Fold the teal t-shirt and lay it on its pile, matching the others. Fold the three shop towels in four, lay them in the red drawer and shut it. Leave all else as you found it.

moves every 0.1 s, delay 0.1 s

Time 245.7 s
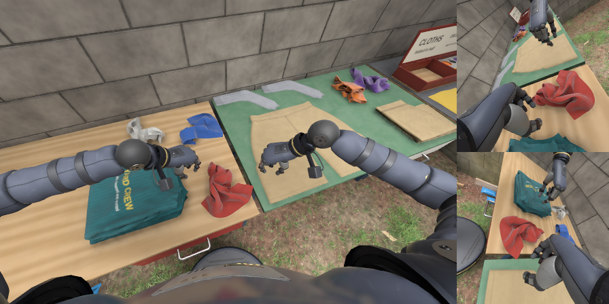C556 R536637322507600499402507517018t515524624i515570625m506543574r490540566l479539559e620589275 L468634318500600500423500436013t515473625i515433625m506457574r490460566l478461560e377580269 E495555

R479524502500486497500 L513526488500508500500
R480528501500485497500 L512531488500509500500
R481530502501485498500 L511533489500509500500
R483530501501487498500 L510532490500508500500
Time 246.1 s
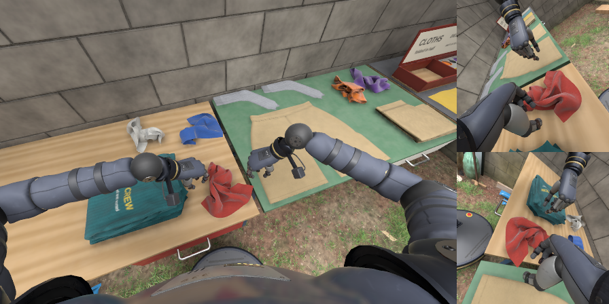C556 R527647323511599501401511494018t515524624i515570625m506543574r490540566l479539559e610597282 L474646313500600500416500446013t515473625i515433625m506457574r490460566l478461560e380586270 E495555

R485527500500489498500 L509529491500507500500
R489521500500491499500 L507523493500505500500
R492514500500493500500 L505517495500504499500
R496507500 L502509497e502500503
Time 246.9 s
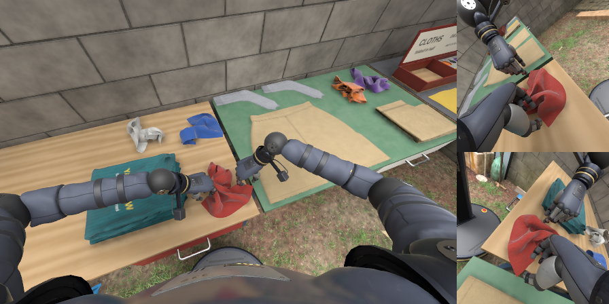C556 R519661323513599503404513474018t515524624i515570625m506543574r490540566l479539559e599603287 L478660309500600500409500458013t515473625i515433625m506457574r490460566l478461560e384591271 E495555

R500506500 L500506501
R500509500 L500510501
R501511500 L500513501
R501512499 L500513500
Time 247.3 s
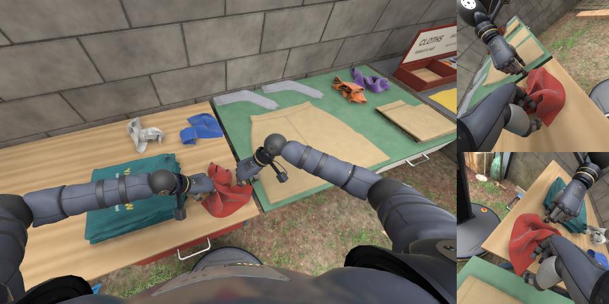C556 R519663324513599503404513474018t515524624i515570625m506543574r490540566l479539559e599604286 L478663309500600500409500458013t515473625i515433625m506457574r490460566l478461560e385592271 E495555

R500511499 L499513500
R500510500 L500512500
R500509500 L500511501
R500507500 L500508501
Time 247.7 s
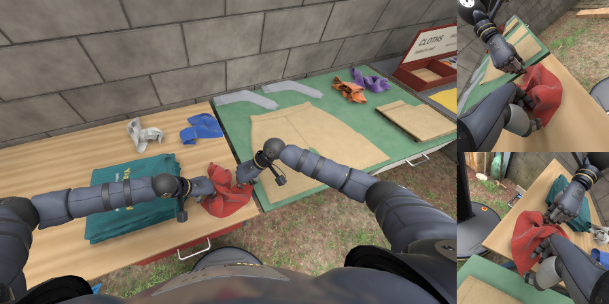C556 R520668323513599503404513474018t515524624i515570625m506543574r490540566l479539559e598605285 L478669309500600500409500458013t515473625i515433625m506457574r490460566l478461560e386595270 E495555

R501504500 L500505500
R501502500
R501501500500500499500 L499503500
Ri500500501 Li500498501
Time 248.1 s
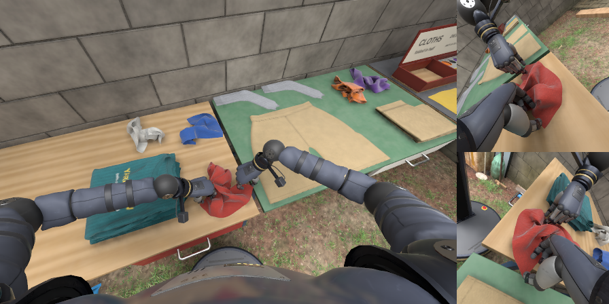C555 R520670324513599503404513474018t515524624i515570625m506543574r490540566l479539559e598606285 L478671310500600500409500458013t515473625i515434625m506457574r490460566l478461560e387596271 E495555

hold
R500502500
R499502499500500500500 Li499497501
R497502499i500501500
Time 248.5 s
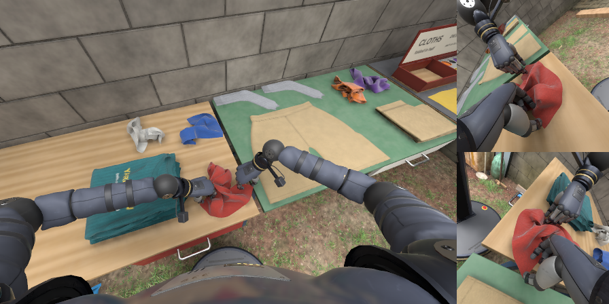C555 R519670324513599504404514474018t515523624i515568626m506543574r490540566l479539559e598606285 L478671310500600500409501458013t515474625i515434625m506457574r490460566l478461560e387596271 E495555

R494502498500500501500 Lt500501499
R492502496i500503500
R491501496499500501500i499505501e497500503 Li499496500
R490501496
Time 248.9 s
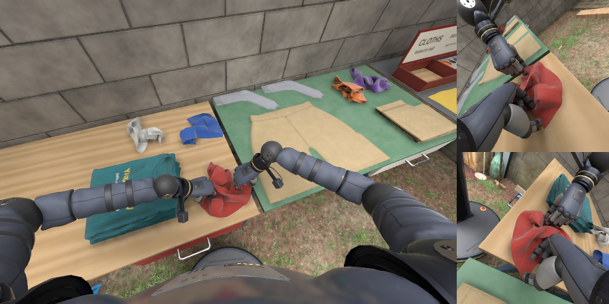C555 R517670322512599504404512474017t515523624i516567625m506543574r490540566l479539559e597607285 L478671310501600500409501458013t515474624i515434625m506457574r490460566l478461560e387596271 E495555

R491501497500500501500i499505501 Lt500499501i499495501
R492502497 Lt500500501i500498501
R494502498i499505500 Lt501495499i501504499m500500499r500500499l501500499
R496502499499500501500i499506500 Lt501490498i501510498m500500497r500500497l501500497
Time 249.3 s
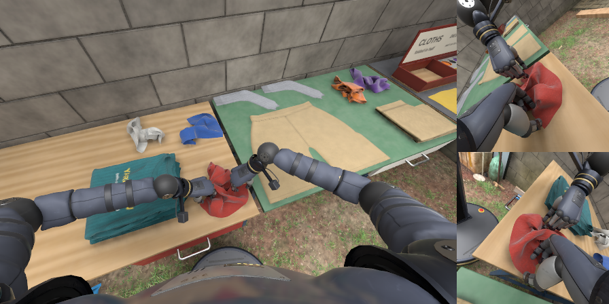C555 R513670321511599503404511474017t515523624i515568625m506543574r490540566l479539559e595607286 L478671310501600500409501458013t515474624i515434625m506457574r490460566l478461560e387596271 E495555

Lt501493499i501507499
R499501500500500500500i499506501 Lt500499500i500502500m500500497r500500497l501500497
L499502499m500500497r500500497l500500498
Lm500500497l500499498
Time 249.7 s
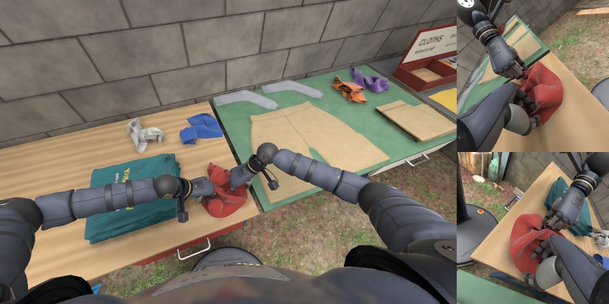C555 R513670321510599503404510474019t515523624i515570625m506543574r490540566l479539559e595607286 L478671310500600500409501458003t516467623i516441624m507457571r490460563l479461556e387596271 E495555

Lt500502501i500498501m500500499r500499499l500499499
Lr500499500
R500502500500499500500i500504501 Lm500500502r500500501l500500501
R499502500500496500500 Li499498501r500500502l500501502
R499502501500493499500 Lm500500502
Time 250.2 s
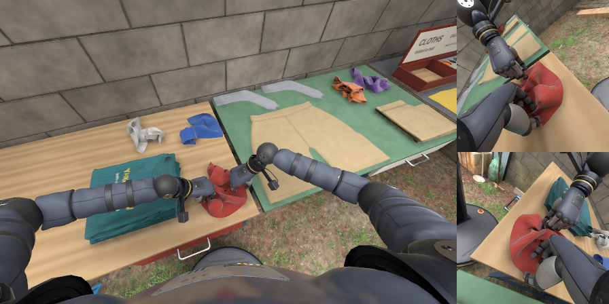C555 R513670321509600503404510474019t515523624i515570625m506543574r490540566l479539559e595607286 L478671310500600500409500458005t516469624i516441624m507457569r490459562l479460555e387596271 E495555

R498502502499490499500i500503501 Lm500500502r500500502l500500502
R498502503499488500500
R498502503500486500500
R499502502500486500500 Lr500500501
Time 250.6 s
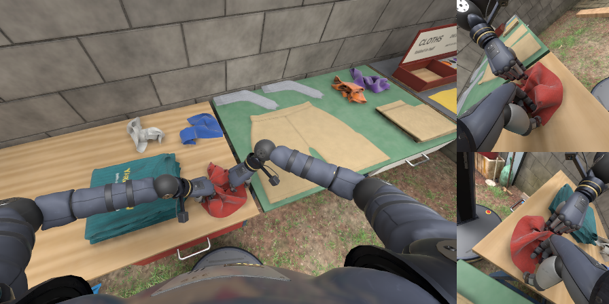C555 R512670322509600504409510460018t515523624i515570626m506543574r490540566l479539559e592607289 L478671310500600500409500458005t515469624i516441624m507457572r490459564l478460558e387596271 E495555

R499502502500486500500 Lm500500501
R499502502500486500500i499503500
R500502502500486500500
R500502501499488501500
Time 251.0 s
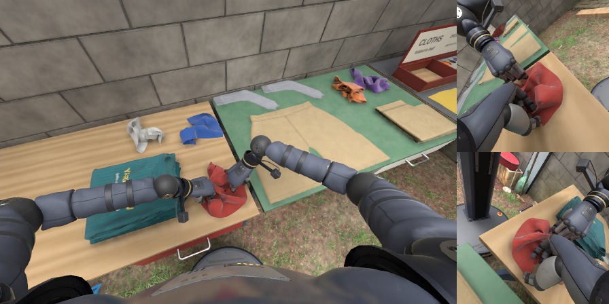C555 R511670323507600506419509442019t515523624i515571626m506543574r490540566l479539559e588606292 L478671310500600500409500458005t515469624i516441624m507457573r490459565l478460558e387596271 E495555

R501503501497492503500
R501503501495496505500 Ll501501501
R501503501495498505500i500501500
R501503501496499503500
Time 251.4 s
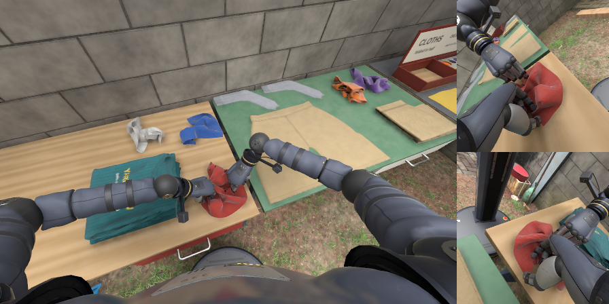C555 R511670323502600502426503432019t515523624i514571626m506543574r490540566l479539559e586606294 L478671310500600500409501458005t515469624i516441624m507457573r490459565l478461558e387596271 E495555

hold
R500502500i501500500
hold
Rt500504499i501495499m500500499r500500499
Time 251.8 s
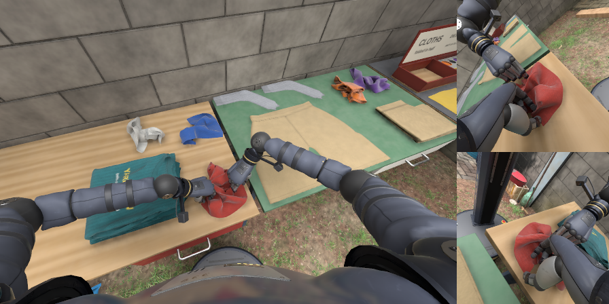C555 R512671323499600499427499432019t515524624i515571625m506543574r490540566l479539559e585606294 L478671310500600500409501458005t515469624i516441624m507457573r490459565l479461559e387596271 E495555

Rt501509498i501490498m500500497r500500497l500500498 Lt500499500i500500501
Rt501519495i502481495 Lt500490497i501509497m500500499r500500499l500499499
R499502499t503527491i504474491m500500497r500500497l501500497 Lt502478492i504519492m500500497r500500497l500500498
R498501498t502525490i503477490m500500497r500500497 Lt503471487i505527486l501500497
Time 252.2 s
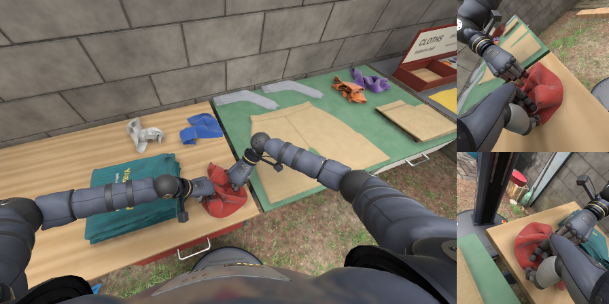C556 R511671323499600499427499432000t516537621i517557622m506543572r490540564l478539558e585606294 L478671309500600500409500458000t516463623i517446623m507457572r490459564l479461558e387596270 E495555

R497499498t502519493i502482492m500500497r500500497l501501498 Lt503476489i504522489m500500497r500500497l501500497
R497499498m500500497r500500497l501501498 Lm500500497r500500497
R498500498m500500497r500500497l500501498 Lt503476489i504523488m500500497l500500498
R498500498t504519491i501479489m500500497l500500498 Lt504475488m500500497r500500497l500500498
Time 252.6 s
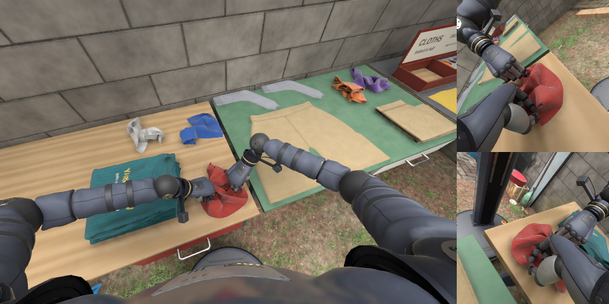C555 R510671322499600499427499432000t514542621i519555623m506543568r490540560l479540555e585607294 L478671309500600500409500458000t515461622i517448623m507457568r490460561l479461555e387596271 E495555

R497500498t505520491i502477489m500500497r500501497l500500498 Lt504474488i505524487m500500497l500500498
R497500498m500500497l500501498 Lm500500497r500499497l500499498
R498500498t506521491m500501498
R498501498t506523490i504476488r500501499l500501499 Lt503473488m500499498l500499499
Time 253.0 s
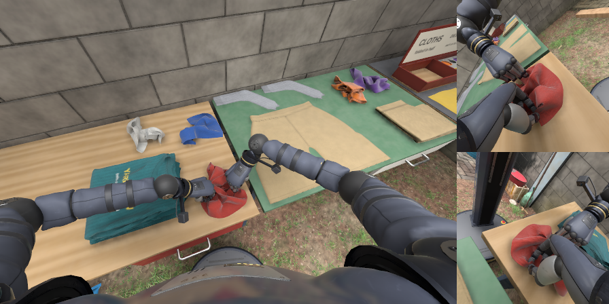C555 R509671321499600499427499432000t513541621i518554623m506544564r490541557l478541552e584607294 L478671309500600500409500458000t515461622i517448623m507456565r491459557l479460552e387596271 E495555

R498501498m500501499 Li505525487r499499499l500499499
R498500498t506523489i504475487r499502499
Rt506524489 Lr499499499l500499499
Ri505474487 Lt503472487i505526486r500499499
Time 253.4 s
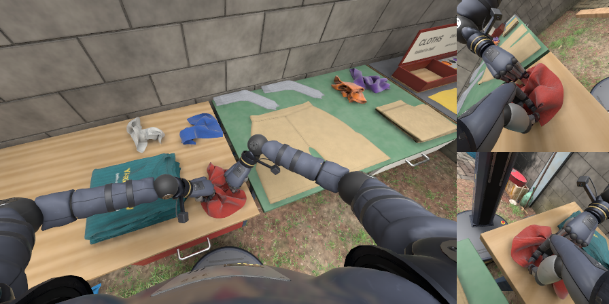C555 R509671320499600499427499432000t512542621i517555624m507545563r490542556l478542551e584607293 L478671309500600500409500458000t515461623i517448624m507455563r490458556l478459551e387596271 E495555

hold
R500501500i505474486 Lr500499500
Rt507525488i505473486 Li505526485
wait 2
R501499500500501500500 L499500500500499500500
R502497500500503500500t506526488 L499497499500498500500
R503493501500505500500 L499494498500497500500i505527485
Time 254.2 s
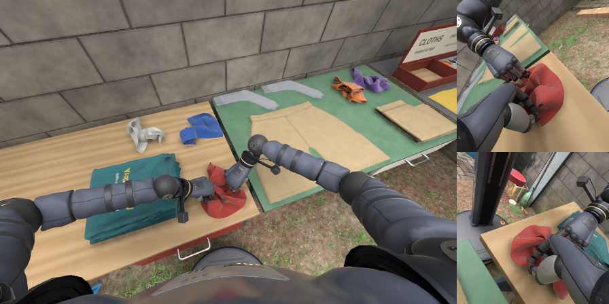C556 R509670320499600499426498432000t512541622i517554624m507545563r490543556l478542551e585607293 L478671309500600500410500457000t515461623i517448624m507455563r490457556l478458551e387596270 E495555

R505490500500507500500i505473485 L499491498500496500500
R505490499501508500500t507527487 L498489497500496500500
R505491499501507500500 L498489497500496501500t503471486
R504490500500507500500i505472485 L499490497500496501500
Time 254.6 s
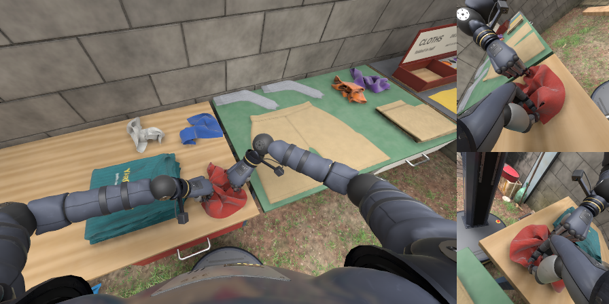C556 R511667320499600500420499441000t512542622i517555625m507545563r490543556l478542551e589606291 L477666308500600500412500452000t515461623i517448624m507455563r490457556l478458551e385596268 E495555

R504490500500508500500 L499490498500496500500
R504490500500507499500 L499490498500496500500
R505490500500507499500 L499490497500496500500t504471486
R504491500500507500500 L498491498500496500500
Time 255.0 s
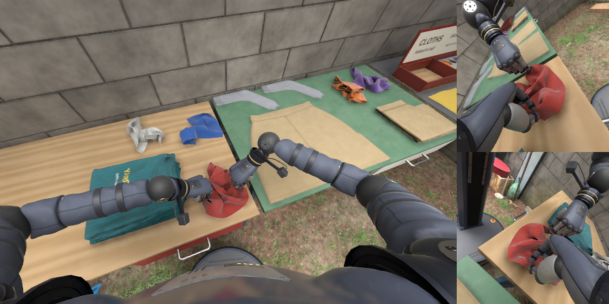C556 R513662320500600500414500450000t512542622i517554625m507545563r490543556l478542551e594605289 L477662307500600500416500446000t515461623i517448624m507455563r490457556l478458551e384596266 E495555

R503493499500506500500 L499493498500497500500
R503495499500504500500 L500495498500498500500
R502496500500502500500 L500496499500498500500
hold
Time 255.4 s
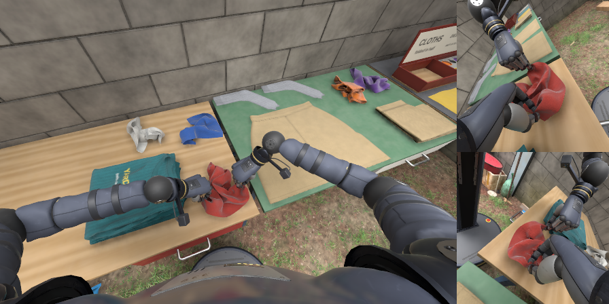C556 R514659320500600500410500457000t512542622i517554625m507545563r490543556l478542551e597604288 L477659306500600500418500443000t515461623i517448624m507455563r490457556l478458551e383595264 E495555

R500499501500501500500
R500500500
hold
R500499500 L500499500
R501496501500503501500 L498496500500499499500
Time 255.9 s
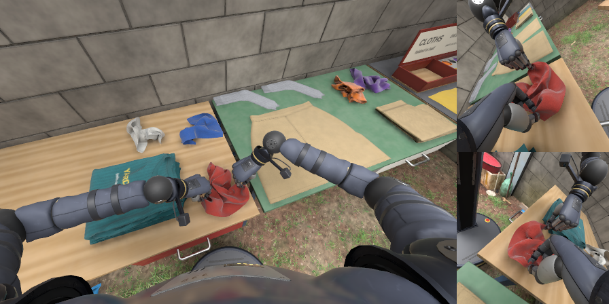C556 R514659320500600500409500458000t512542622i517554625m507545563r490543556l478542551e598604287 L477659306500600500418500442000t515461623i517448624m507455563r490457556l478458551e383595264 E495555

R502492502500507501500 L496491502501498499500
R504486503500511502500 L495486503502498498500
R505482503500514503500 L494482504502497498500
R505481504500515504500 L493480505502496498500
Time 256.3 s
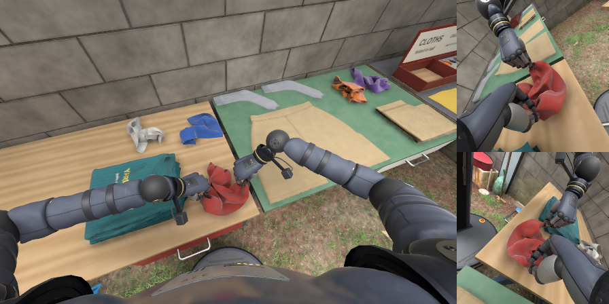C556 R515655321498600500406498467000t512542622i517554625m507545563r490543556l478542551e601603286 L475655307502600502420502440000t515461623i517448624m507455563r490457556l478458551e381594263 E495555

R505480505500515504500 L492480505502496497500
R505478505500516503500e516490493 L493479506502496497500
R505478505500516503500 L493478506502496498500
R504478505500515503500 L493478506502496498500e492487498
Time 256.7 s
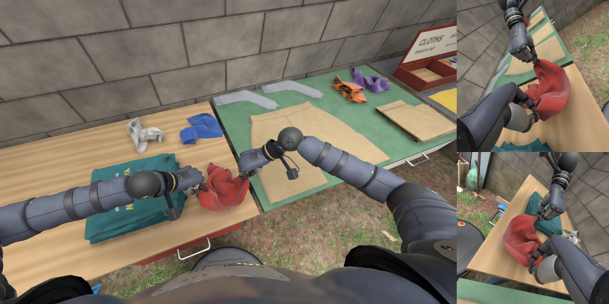C556 R517646323493600501401493490000t512542622i517554625m507545563r490543556l478542551e608599282 L472646310505600505424507436000t515461623i517448624m507455563r490457556l478458551e377590261 E495555

R504478504500515504500 L493477506502496498500
R504477505500515504500 L493477507502496497500
R504476505500515503500 L494476507502497497500
R503475505500516503500 L494475507502497498500
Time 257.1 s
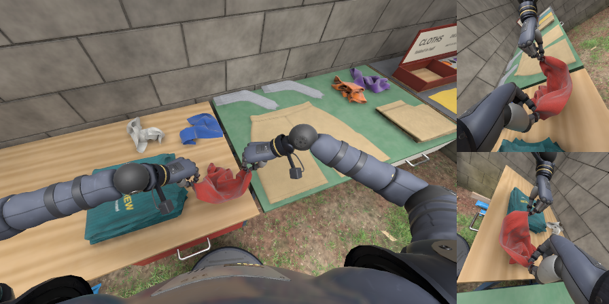C556 R519636325488599503402488513000t512542622i517554625m507545563r490543556l478542551e613596278 L469636313508599509428512432000t515461623i517448624m507455563r490457556l478458551e374585259 E495555

R503475506500516503500 L494475507502496498500
R503475506501514504500 L494475508503495497500
R504474505502513504500 L494474508503495497500
R504474505502512504500 L494474508504494497500
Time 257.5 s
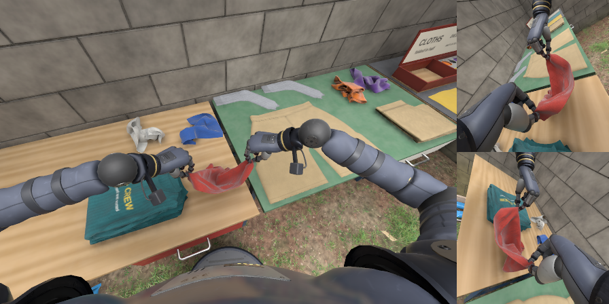C556 R520625328484598507408483535000t512542622i517554625m507545563r490543556l478542551e617593276 L467625316512598513433517428000t515461623i517448624m507455563r490457556l478458551e371580258 E495555

R503473505503512504500 L494473508505493497500
R502472506504511505500 L494472508505493497500
R502472506504511505500 L494471509505493497500
R502471506504511504500 L494471510505493497500
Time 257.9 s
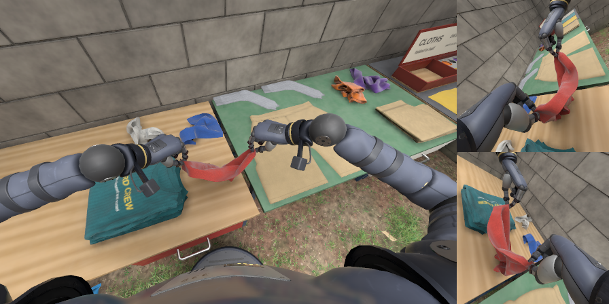C556 R521613331479597515417475550000t512542622i517554625m507545563r490543556l478542551e619590274 L464613320515597521441525423000t515461623i517448624m507455563r490457556l478458551e370577257 E495555

R503470506504511504500 L495471509506494497500
R502470506504511505500 L495470509506494497500
R502469507505511505500 L495469510505493497500e498490504
R501468507505511504500 L495468511505493497500
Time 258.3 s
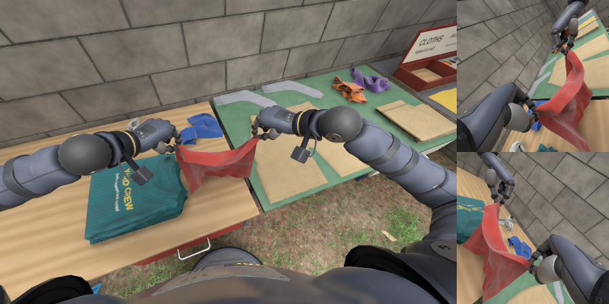C556 R522600334476594524429466562000t511542622i517554625m507545563r490543556l478542551e620589275 L462600324516594530450534420000t515461623i517448624m507455563r490457556l478458551e369574256 E495555

R501468507504511504500 L495468511505493497500
R501467507504511504500 L495467511505493497500
R501467507504510505500 L495467511505493497500
R501470506503510504500 L496469510505494497500
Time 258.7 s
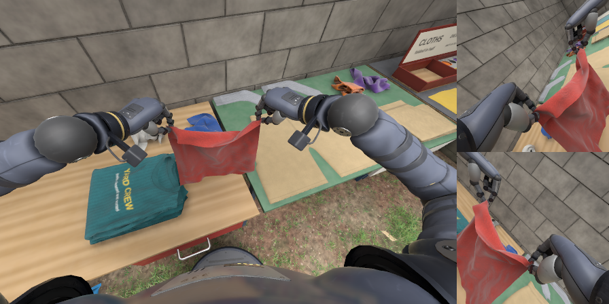C556 R523585337475590535443457570000t511542622i517554625m507545563r490543556l478542551e616590280 L459585330517591539461542418000t515460623i517448624m507455563r490457556l478458551e369570259 E495555

R501474505503509503500 L497473509504495497500
R500480504503506502500 L497480507503496498500
R500486503502504502500 L498486505503497499500
R500493502 L499493502
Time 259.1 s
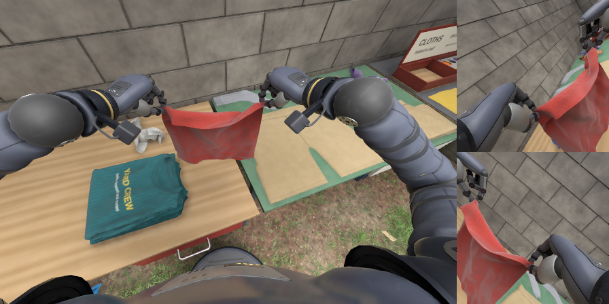C556 R523573340475587542454451574000t511542622i517554625m507545563r490543556l478542551e612589287 L458573334517587546469549418000t515460623i517448624m507455563r490457556l478458551e370568263 E495555

hold
R500500500
hold
hold
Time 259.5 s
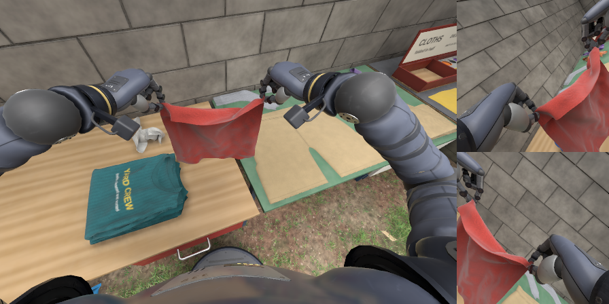C556 R523572341475587543456450575000t511542622i517554625m507545563r490543556l478542551e611588288 L457572334517586547470550419000t515460623i517448624m507455563r490457556l478458551e370568264 E495555

hold
hold
hold
hold
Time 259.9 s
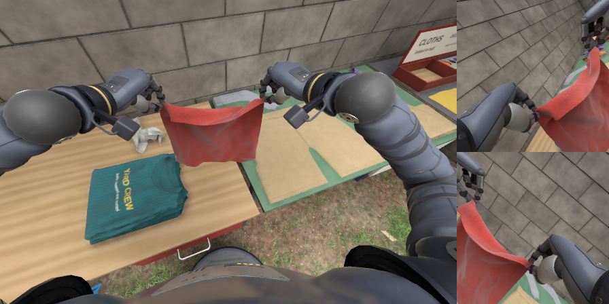C556 R523572341475587543456450575000t511542622i517554625m507545563r490543556l478542551e611588288 L457572334517586547470550419000t515460623i517448624m507455563r490457556l478458551e370568264 E495555

hold
hold
hold
hold
